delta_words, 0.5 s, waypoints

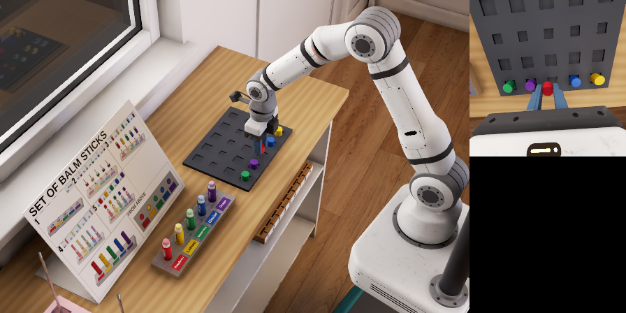R 73 1294 1291, 1 100 0, 49 0 87, 21. Camera 2148, 0 72 70, 100 0 0

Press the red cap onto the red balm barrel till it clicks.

R left 104 up 60 near 151 tipaway 0 close 21
